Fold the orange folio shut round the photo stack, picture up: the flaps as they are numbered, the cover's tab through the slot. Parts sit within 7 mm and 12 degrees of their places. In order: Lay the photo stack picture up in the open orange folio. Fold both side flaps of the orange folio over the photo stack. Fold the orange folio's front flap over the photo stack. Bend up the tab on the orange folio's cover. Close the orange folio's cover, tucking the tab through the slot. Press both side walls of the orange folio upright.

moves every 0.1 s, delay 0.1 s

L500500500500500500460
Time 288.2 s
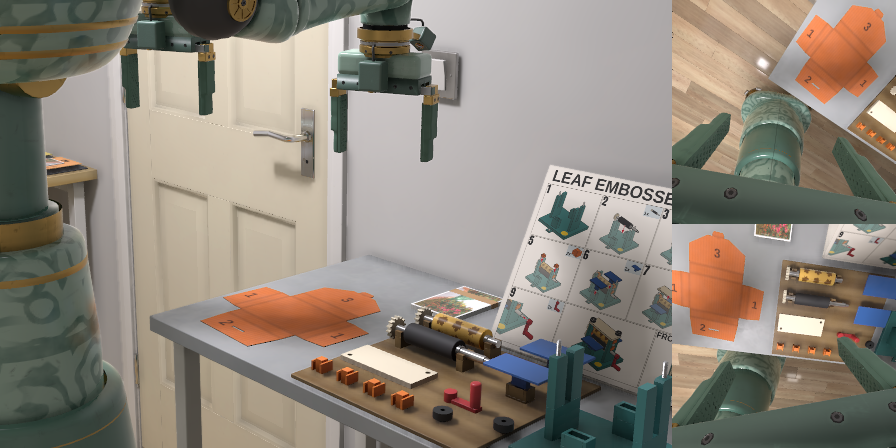C516 R519572583500600499590500456110e472517529 L447562613500600501590500456110e375496618

R504493506500502500500 L501494505501502499460
R510482516500504500500 L503485514502505499460
R515473526500506500500 L505477522503508498460
R519468532500508500500e525488528 L507473527504510498460
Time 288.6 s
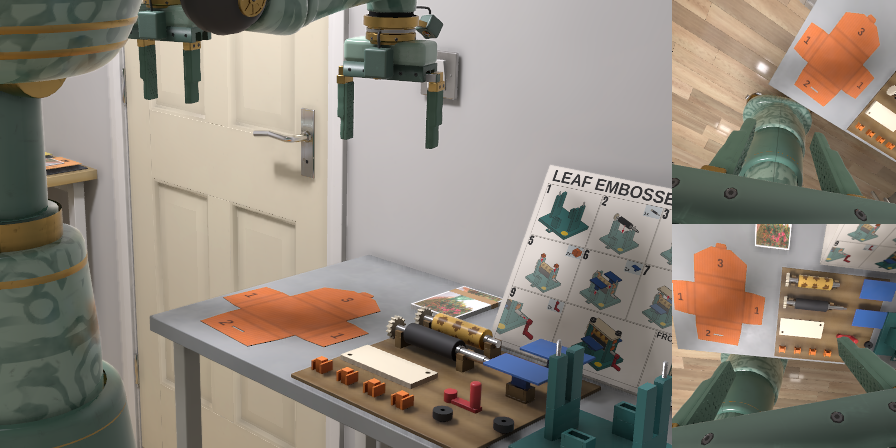C516 R523565590500600499587500451110e476515535 L448556618502600504587500450031e375493621

R521465534500509500500e528484529 L507470529504511498469
R520464533500509500500e527480531 L507469529505511497500
R520463533501508500500e525477532 L507469529505511497500
R520464534501508500500e524473533 L507470529504511497500
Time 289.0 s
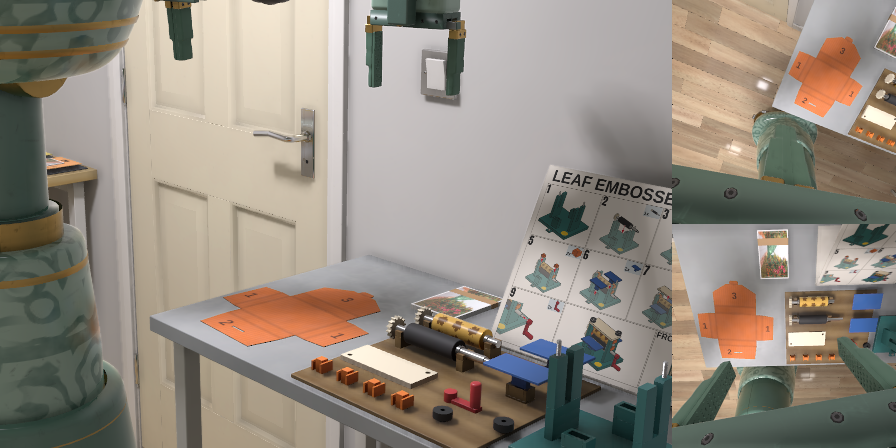C516 R532549605500600500580500440110e488507549 L451543631507599510577501436000e375486627

R521464534500509500500e523469533 L507470529504511497500
R521464534500509500500e521465533 L507470529505510498500
R517469529501507500500e517466528 L506474525504509498500
R513476522501505500500e512472520 L504480519503507498500
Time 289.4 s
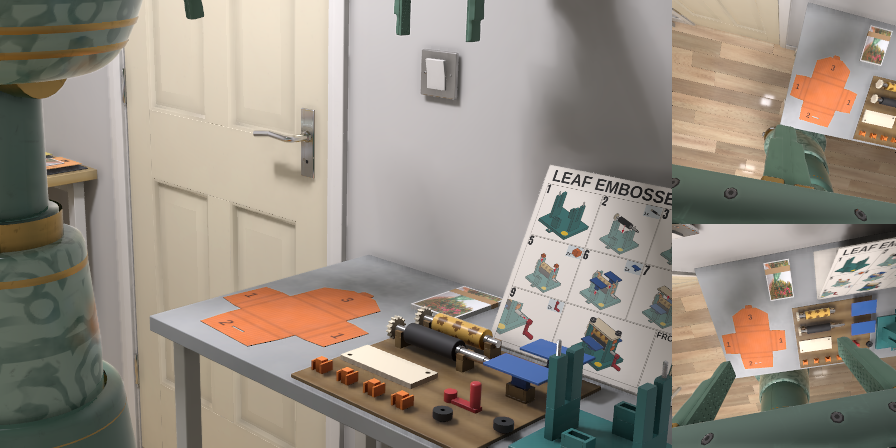C516 R541534620500600499571500430110e497492564 L454530644513598514566503425000e374479632

R507485513501503499500e507483512 L502488511502504499500
R502494505 L501495503
hold
R500500499
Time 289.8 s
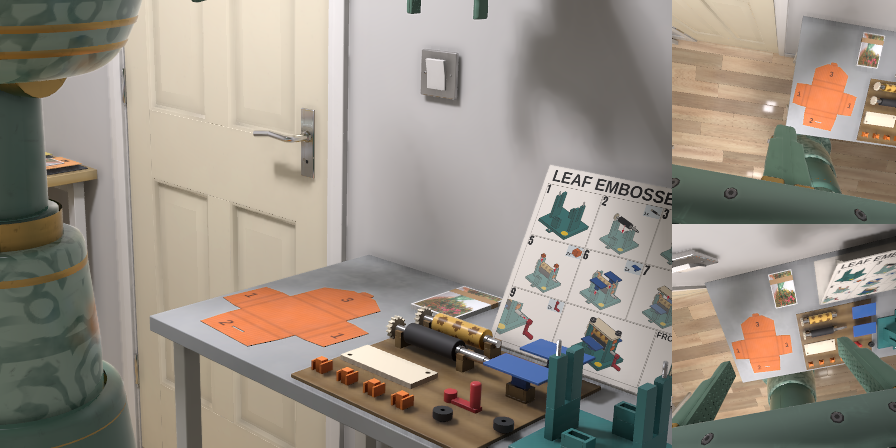C516 R543531623500600500569500428110e499487567 L455527647514598515563503422000e375477632

hold
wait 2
R500502499 L500502500
R500505500e495503505 L500506500e499505501
R500509500e492507508 L499509499e499509502
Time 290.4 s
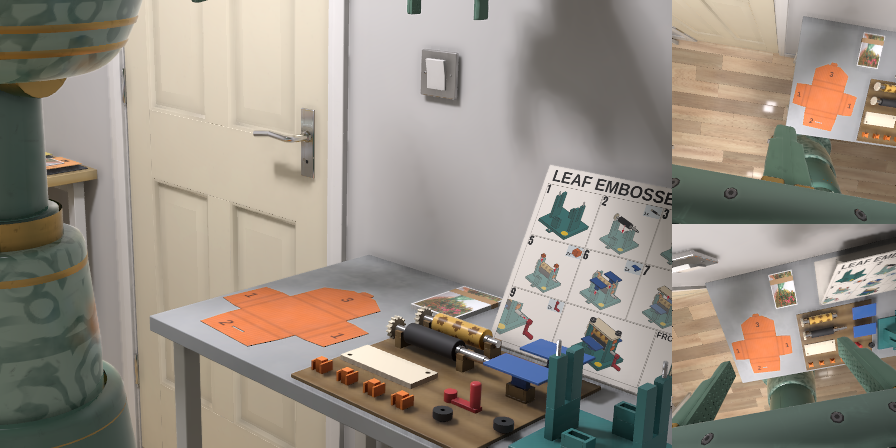C516 R543531623500600500569500428110e498488567 L455528647514598515563503422000e375478632

R499513500e493512507 L499512500e499512502
R499515500e494515506 L500515500e500515502
R500519499e494517506 L500519499e500518502
R500522499e494518505 L500522499e500520501
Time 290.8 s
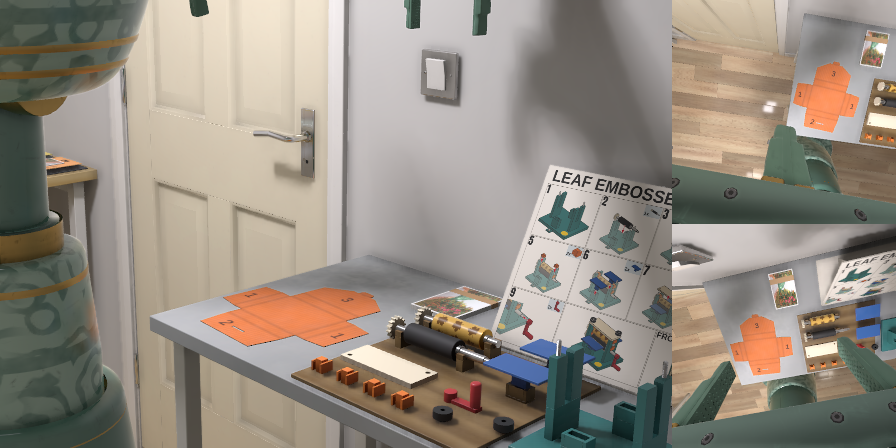C516 R543538623500600500569500428110e495494570 L455534647514598515563503422000e375485633

R500524500e495518505 L500524500e500521501
R500521500e497518504 L500521500e500520502
R500518500e498519504 L500518500e499519502
R500519499e497519504 L500519499e499519502
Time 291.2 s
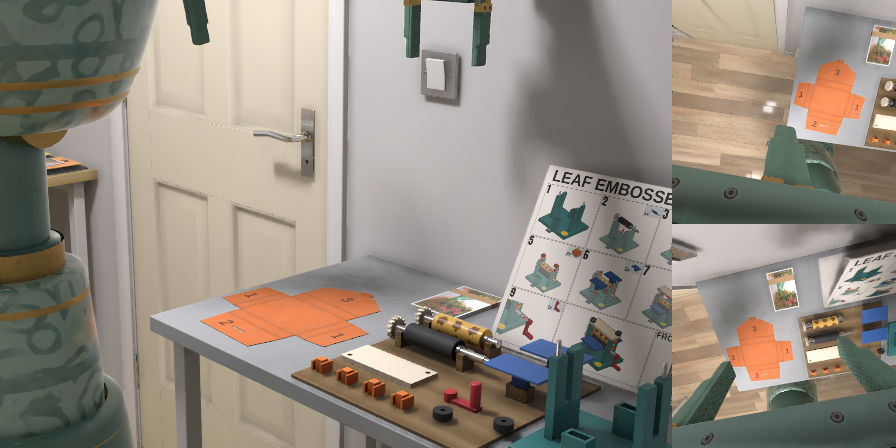C516 R543548623500600500570500428110e493503572 L455544647514598515563503422000e375494634

R500519499e497519504 L499519499e499519502
R499518500e498519504 L499519500e499519503
R499518500e498519503 L500518500e500519503
R500517500e499519503 L500517500e500518503
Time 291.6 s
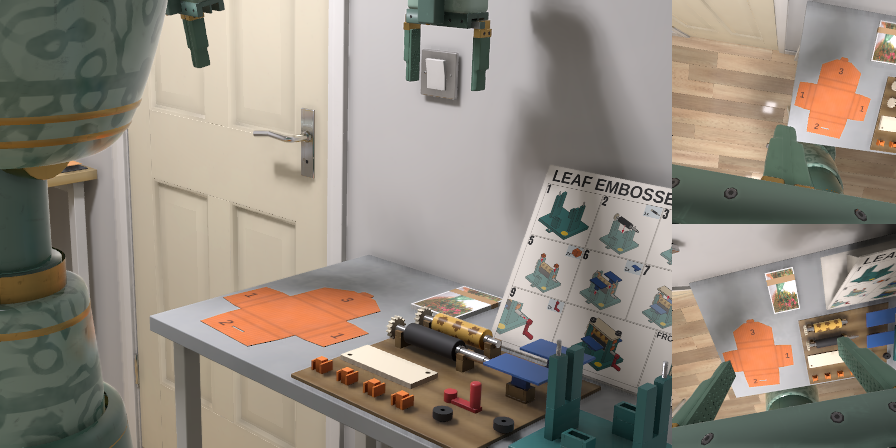C516 R543557623500600500570500428110e491512573 L455553647514598515563503422000e374502634

R500519499e499519503 L500519500e500519503
R500518499e498519504 L500518499e500519503
R499519500499500500500e498519504 L500518499e500519503
R499519500e498520504 L499519500e500519503
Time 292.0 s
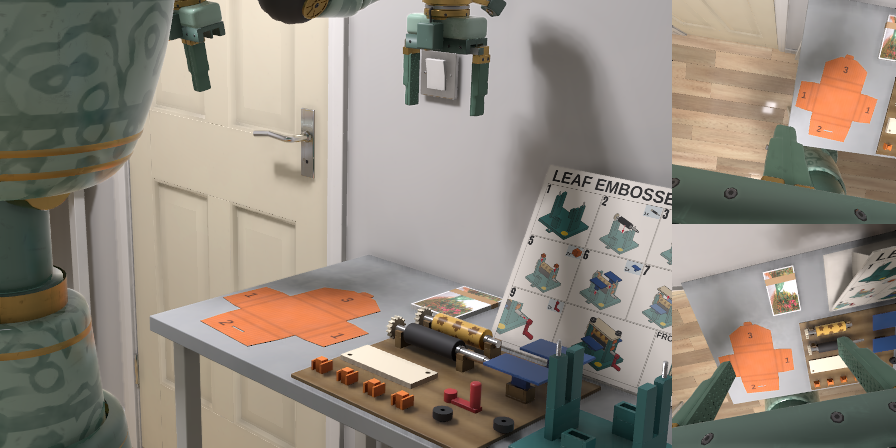C516 R543565623500600500569500428110e490520574 L455561647514598515563503422000e374511636

R500519499e498521503 L499519500e500520503
R500519499e498521503 L500519500e500519503
R500519499e498520504 L500519499e500519504
R500519500e498521504 L500519499e500519504
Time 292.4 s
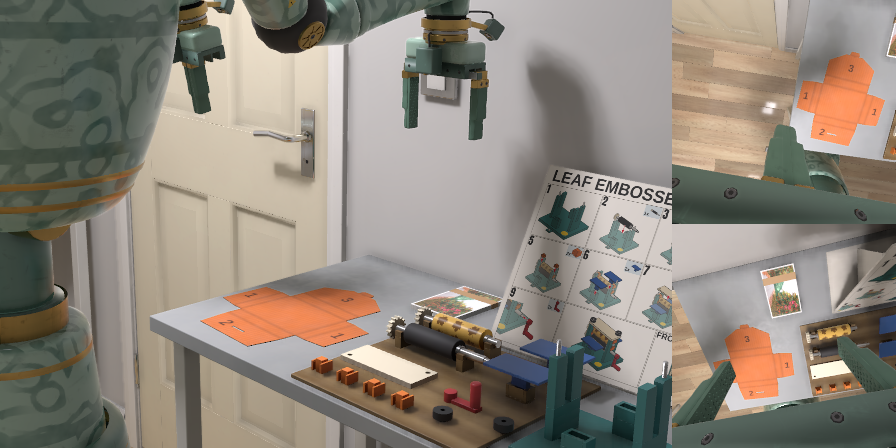C516 R543574623500600499569499428110e489530576 L455570647514598515563503422000e374519637

R499518500e498521504 L500518500e500520504
R499518500e498521504 L500518500e500520504
R500518500e498521504 L500518499e500519505
R500520499e498522504 L499520499e500520505
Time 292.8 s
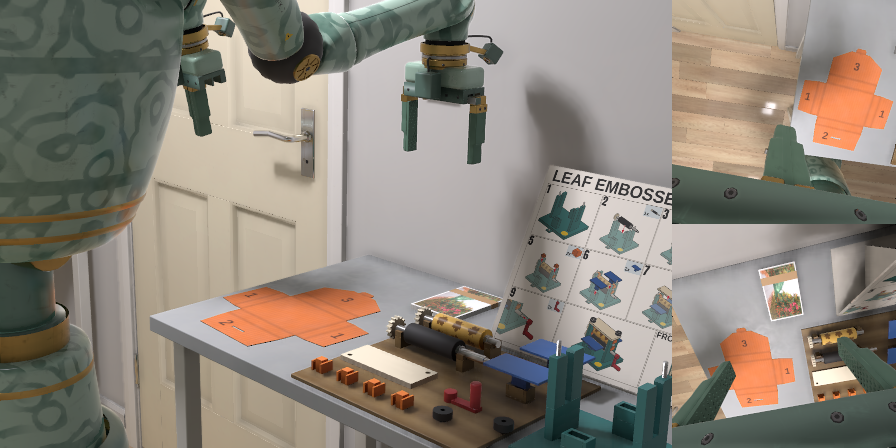C516 R543583623500600499569499428110e488539577 L455579647514598515563503422000e374528639

R500519499e498522504 L499520500e500520505
R500520500e498521505 L500519500e501520505
R500520500e498521505 L500519500e501520505
R500520500e498522504 L500520500e500520505
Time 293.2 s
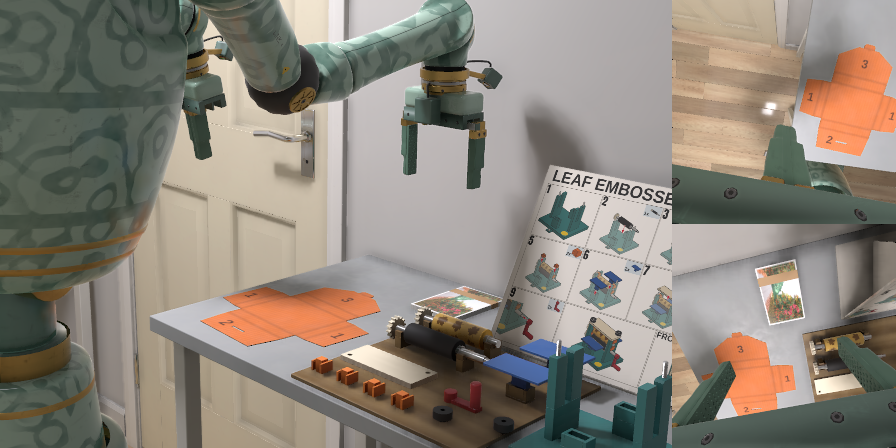C516 R543592623500600499569499428110e487549579 L455588647514598515563503422000e374537641

R500519499e498522505 L500520500e501520505
R499518499e497522505 L500519499e501520506
R499519500e497522505 L500519499e501520506
R500519500e498521505 L500519499e501520506
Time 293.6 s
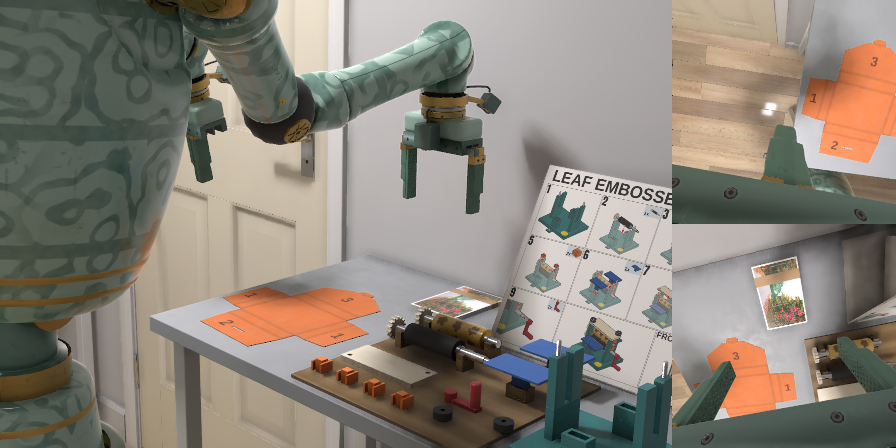C516 R543600623500600499569499428110e485559581 L455597647514598515563503422000e375546643

R500518499e498521506 L500518500e501519506
R500519499e497521506 L499518500e500519507
R500519500e497522506 L499518499e501519507
R499517500e497522506 L500517500e501518508
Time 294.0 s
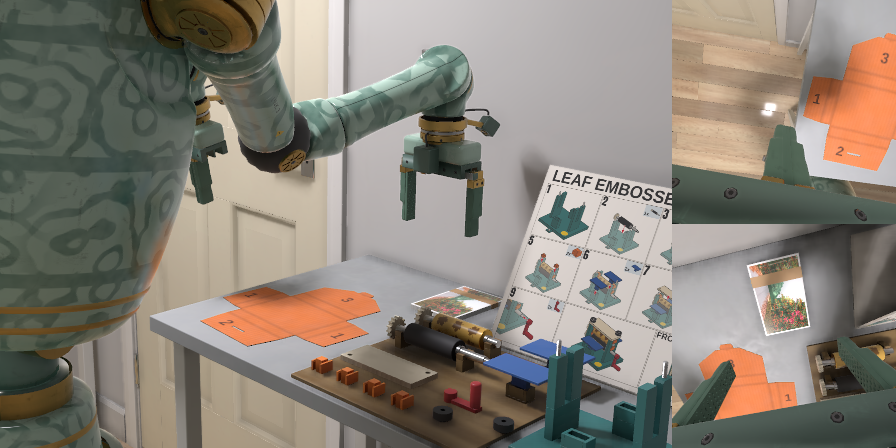C516 R543609623500600499569499428110e484569584 L455606647514598515563503422000e375555646

R500515499e497520507 L500515500e501517508
R500512500e497517508 L499512499e501514508
R500507500e497511506 L500508499e501508506
R500504499e498505503 L500504499e501503504
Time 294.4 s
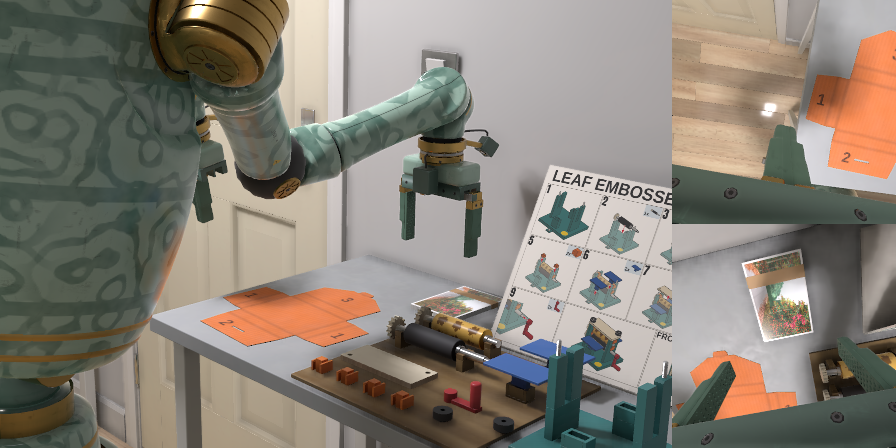C516 R543615623500600500570499428110e482576587 L455612647514598516563503422000e375561650

R499501499 Le500499502
R499500499501500500500
hold
hold
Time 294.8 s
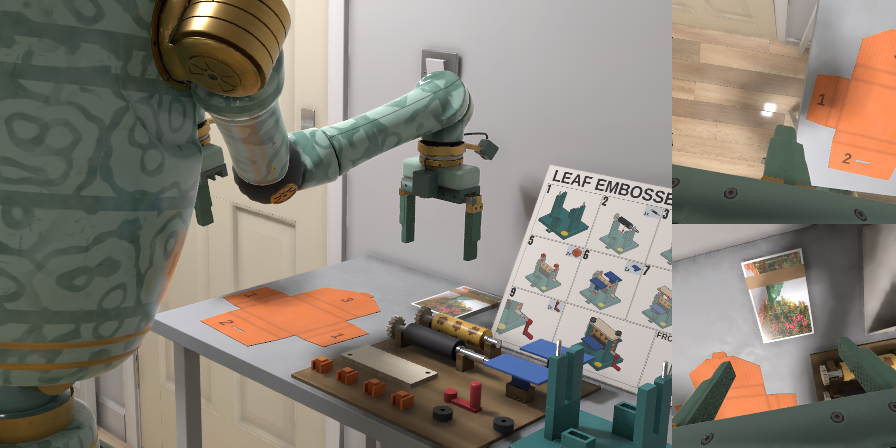C516 R543616623500600500569500428110e482577587 L455612647514598516563503422000e375560650

R500500500
R502503501
R508511506500501500500e517506492
R514521510e525507489 L500500500
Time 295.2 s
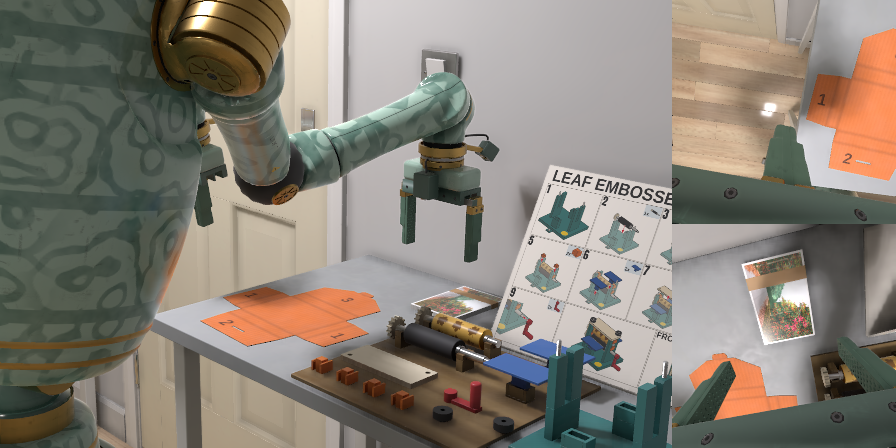C516 R544618625500600500569500428110e485578586 L455612647514598515563503422000e375560650

R518528511500501501500
R518529512
R513526509
R507521505
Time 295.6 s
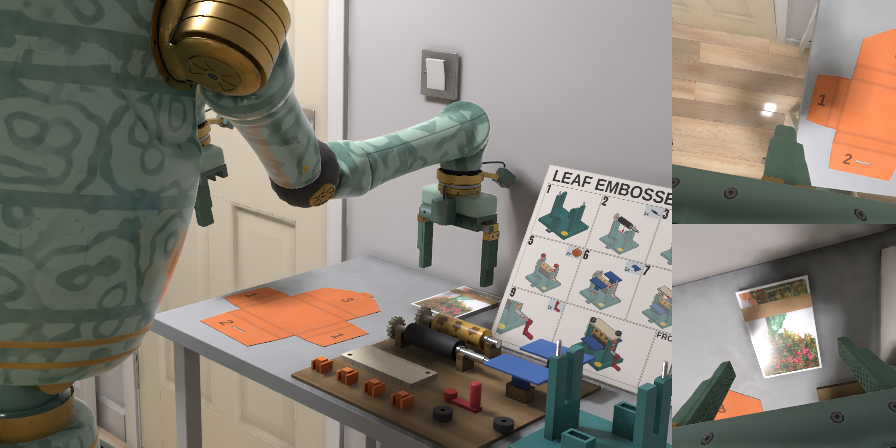C516 R551630630499600499568500427110e496576584 L455612647514598515563503422000e375560650

R503514502
R501508501
R500504500
hold
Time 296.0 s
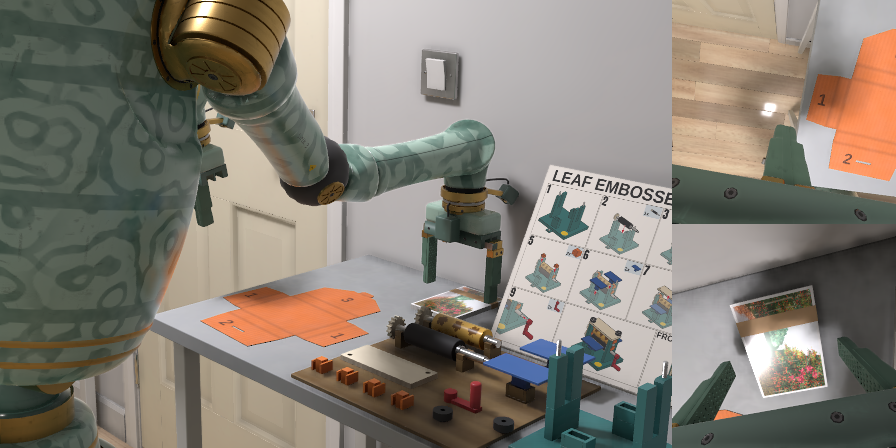C516 R552635630499600500568500427110e497576584 L455612647514598515563503422000e375560650

hold
R500505500
R500511500
R500511499
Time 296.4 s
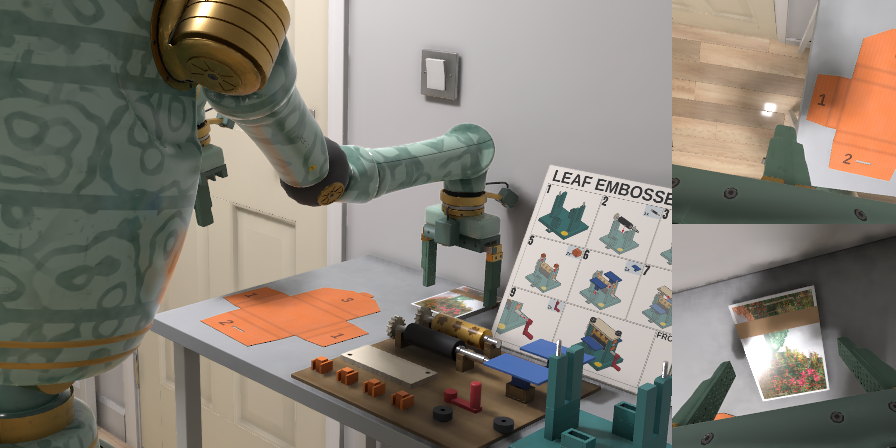C516 R552637630499600500568501427110e498576583 L455612647514598515563503422000e375560650

R500509499
R500505499
hold
hold
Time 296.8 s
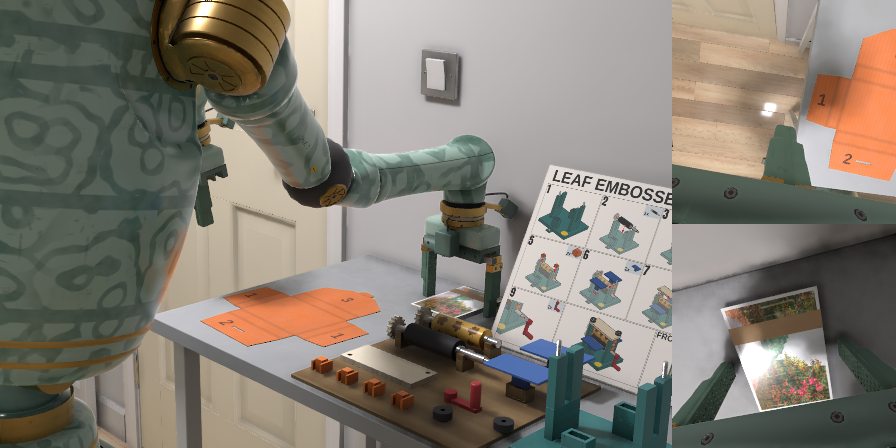C516 R552640630499600500568500427110e498577583 L455612647514598515563503422000e375560650

R500499500499501500493
hold
R500499500500500500493
hold
R499500500500500500493
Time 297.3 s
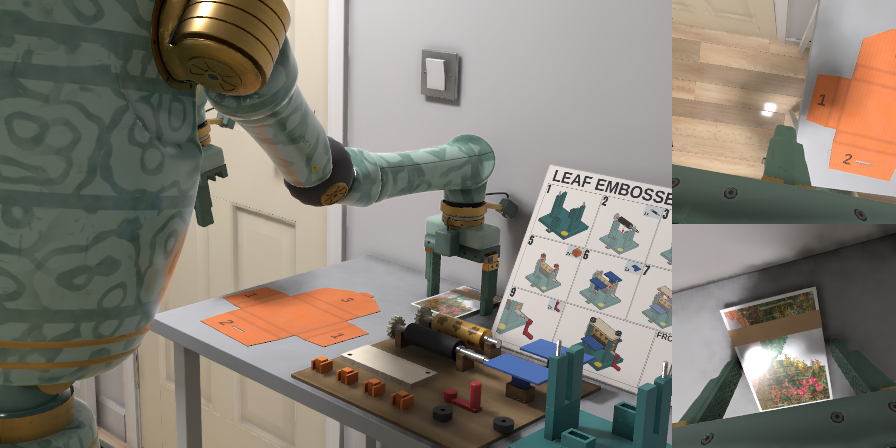C516 R552640630499600499568500427096e498576583 L455612647514598515563503422000e375560650

hold
R500499499500500500493
R500499499
R500499500501500500493
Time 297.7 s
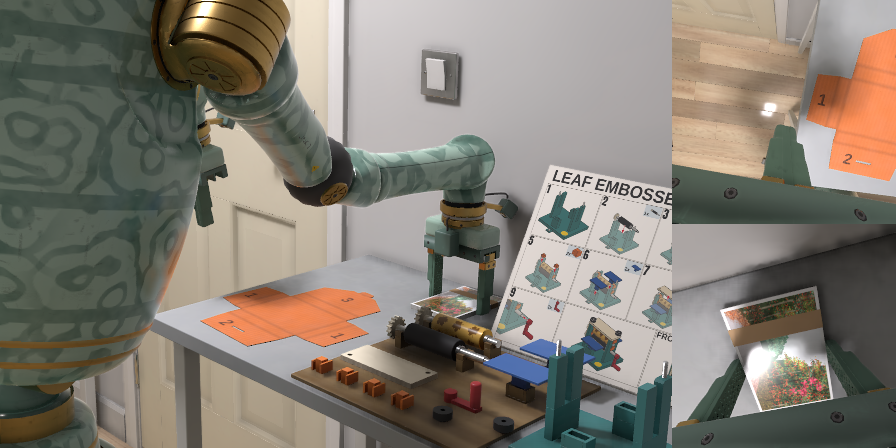C516 R552640630499600499568500426085e498576583 L455612647514598515563503422000e375560650

hold
hold
R500500500500500500504
hold
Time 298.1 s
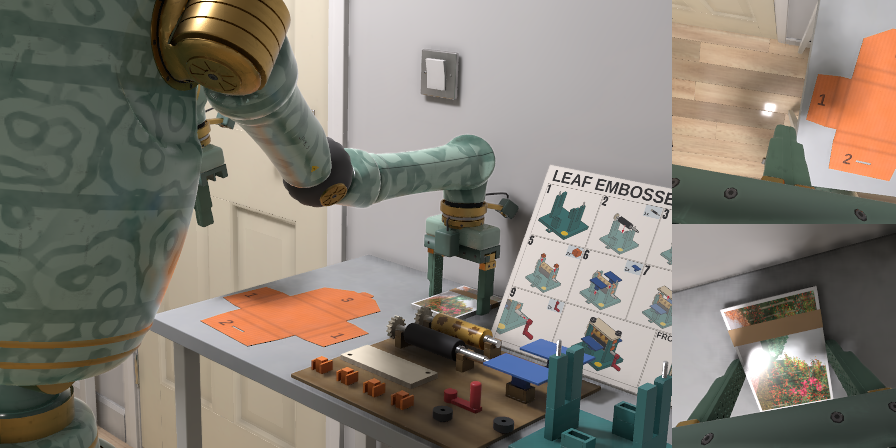C516 R552640630499600500568500427085e498576583 L455612647514598515563503422000e375560650

hold
hold
hold
R498491499500499499500
R495484499500496500500
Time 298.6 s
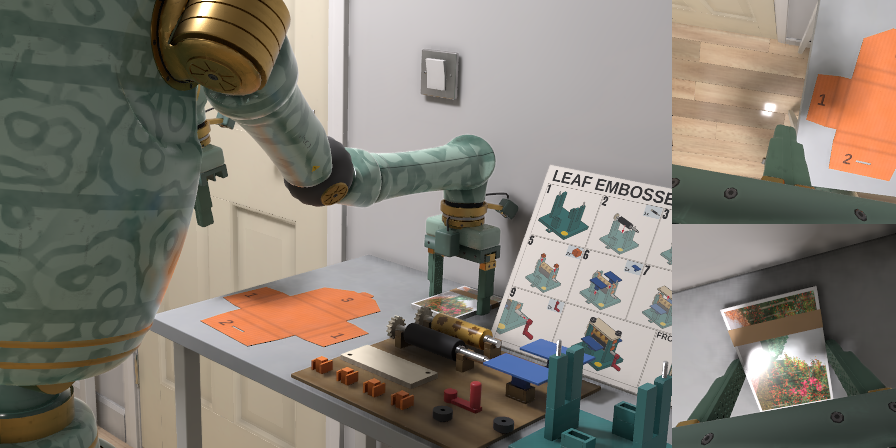C516 R552640630499600499568500427085e497576583 L455612647514598515563503422000e375560650

R482484497500488500500
R467489495500478500500e469518493
R456493493500470500500e468526483
R450496493500466500500e474529474
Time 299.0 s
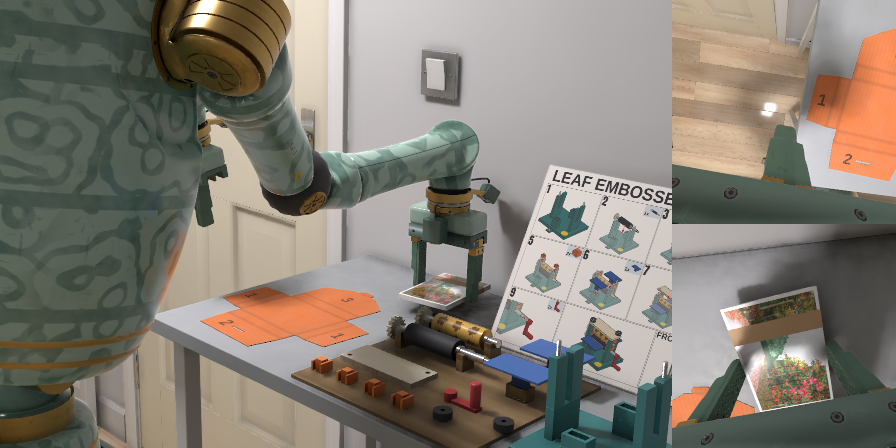C516 R542634629500600500584500445085e486584580 L455612647514598515563503422000e375560650

R448498493500465500500e482529467
R447499493499464501500e491526465
R446500492499463501500e490521470
R446500492500464501500e485516475
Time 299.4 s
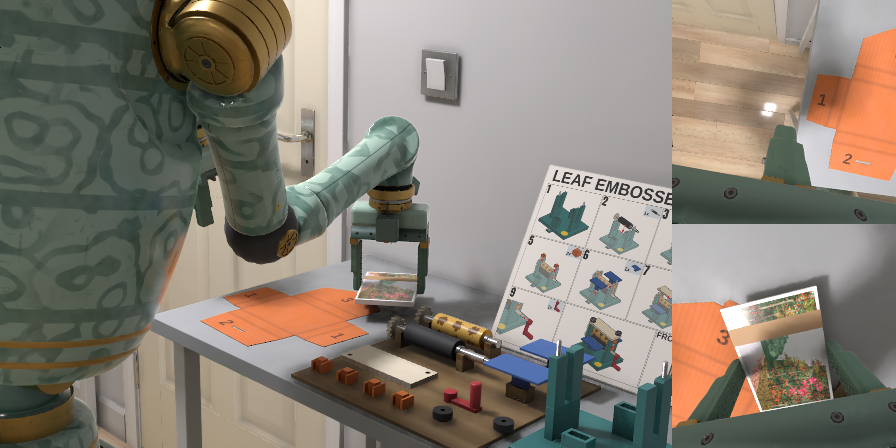C516 R519633625501600500600499497085e479595565 L455612647514598515563503422000e375560650

R447499493500464501500e485512478
R449499493499465501500e489509480
R457502493499470500500e498508481
R466506494500477501500e502507484
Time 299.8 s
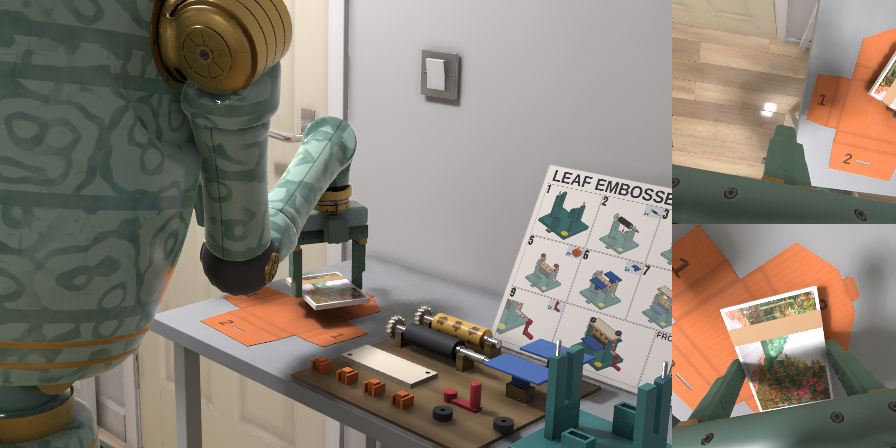C516 R497632622500600500588500548085e475600556 L455612647514598515563503422000e375560650

R480508497500486501500
R493509499
R498506500
hold
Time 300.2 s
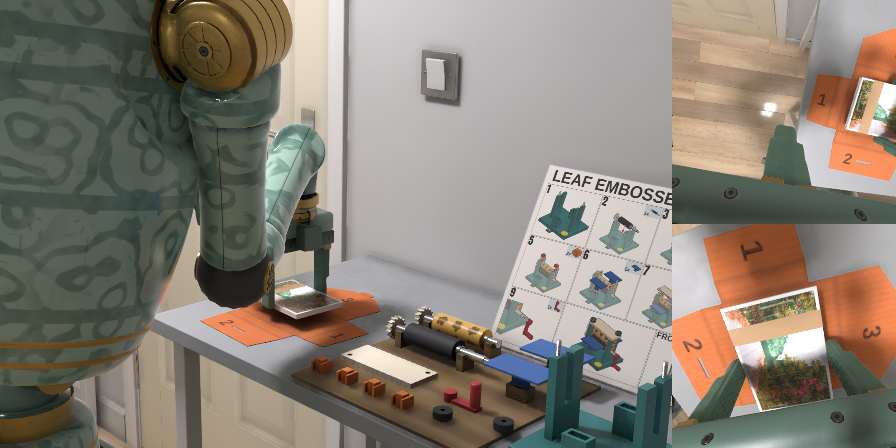C516 R490636621500600500578501562085e473601554 L455612647514598515563503422000e375560650

hold
R500499499
hold
R499503497e501501496
R498507496e501502494
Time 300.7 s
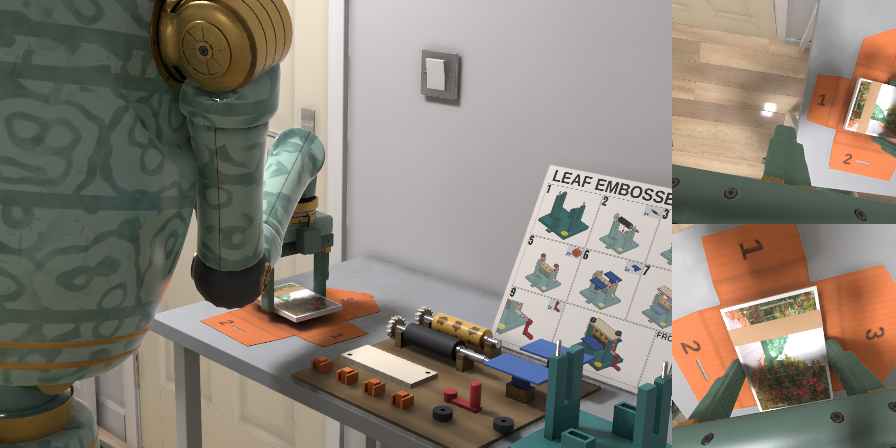C516 R489637620500600500578500562085e473601553 L455612647514598515563503422000e375560650

R499507497e502502495
R500505499500500500512e504502497
Re503501498
R499500499
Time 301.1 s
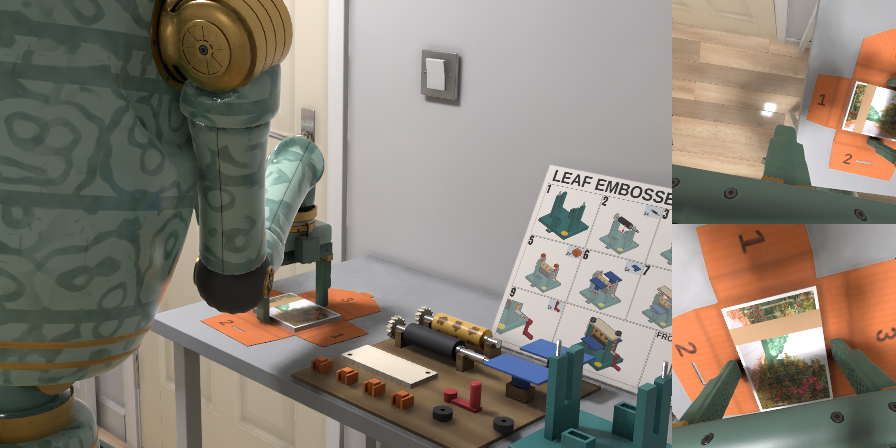C516 R489639620500600499578500562097e474602552 L455612647514598515563503422000e375560650

hold
R500500500
hold
hold
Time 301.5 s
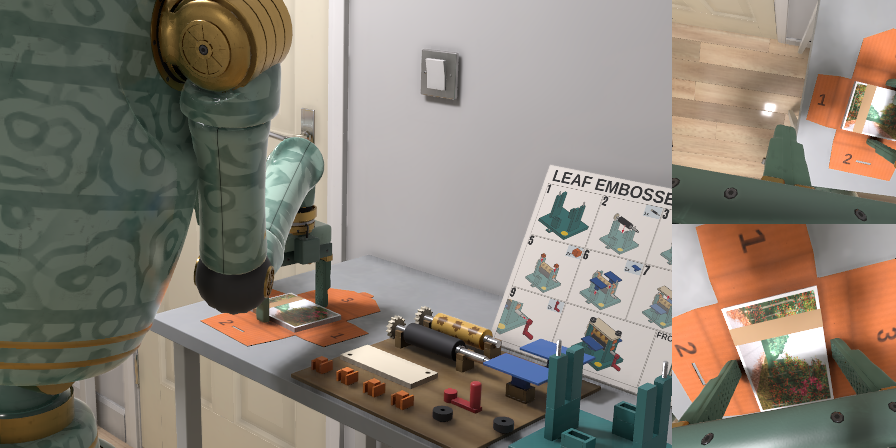C516 R489639620500600500578500562097e474601552 L455612647514598515563503422000e375560650

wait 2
R500492499500499500500 L504505500501503499500
R501485498500497499460 L509512501501506498500
R506486493500487497460 L512516501502507497500
R511491487500476495460e530503486 L514518502502508496500
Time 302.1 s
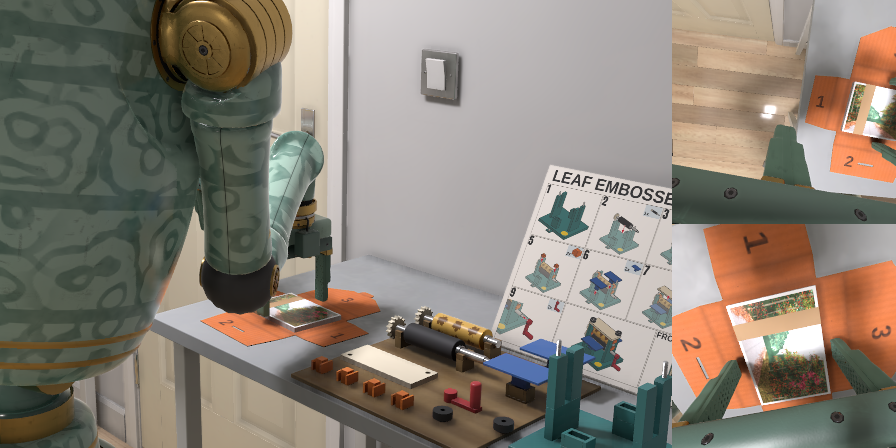C516 R490635619501600500575499566074e479602551 L458616647517597516558503419000e376564648

R515496483499468493460e533503480 L514519501502508496500
R517499481499463492460e530502476 L514518501502508496500
R517500480499461492479e526501473 L514518502502509496500
R517500480499461492500e524500472 L514518502502509496500
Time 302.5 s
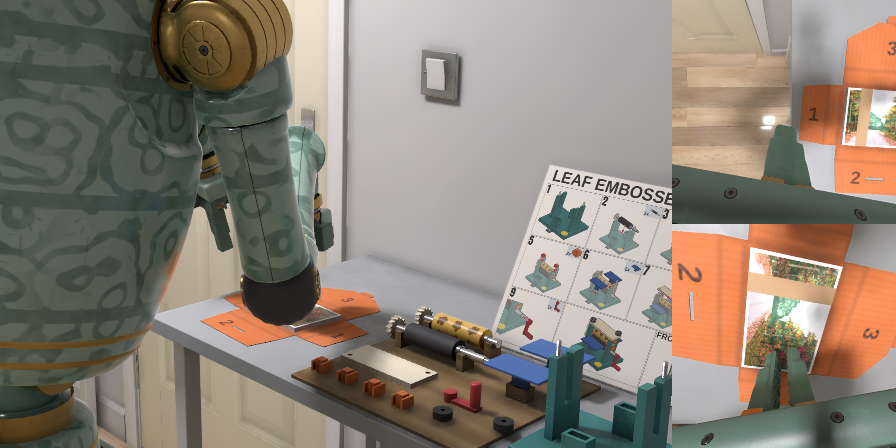C516 R497634612512599502533494594000e492603541 L464625648524596516548503412000e378569645

R517500481499461491500e522499470 L514518501502508496500
R517499482500461491500e520497468 L512517501502507497500
R517499481500462492500e519495466 L508512500501505498500
R516500481499462492500e518493465 L504508499
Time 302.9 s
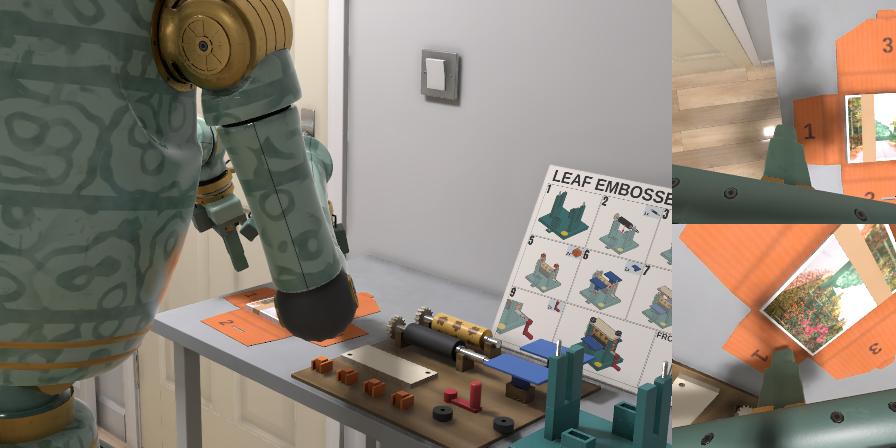C516 R504634603521597512472494596000e502601526 L469633649530594515537503407000e381573642

R515500482499462491500e518491464 L501506500
R514500483500463492500e517489465 L500505500
R511504487500472494500 L499506500
R507508492500483496500 L499505500
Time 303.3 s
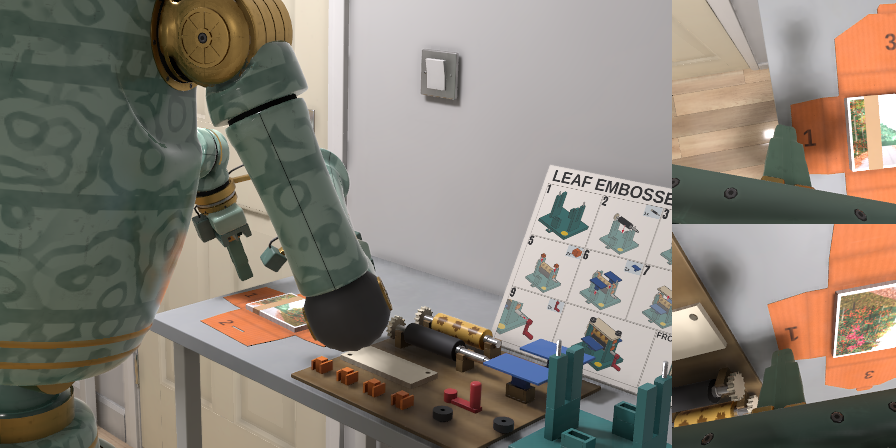C516 R511634596522595524424501566000e509597512 L470635649530594515536503407000e381574641

R503510496500492498500 L500504500
R501508498 L500503499
R500505499500500500500
R500501500
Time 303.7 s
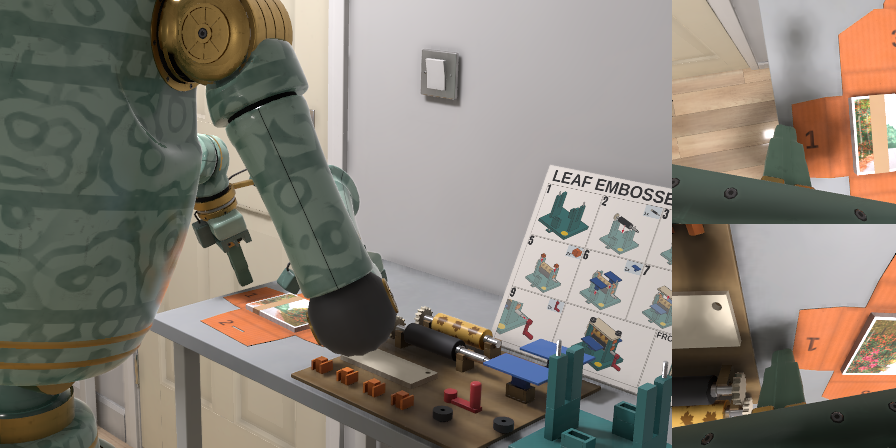C516 R512638594522594526418503557000e508597509 L470637649530594515536503407000e381574641

hold
hold
hold
R499503500 L499503500
R499506501 L499505500501501500500
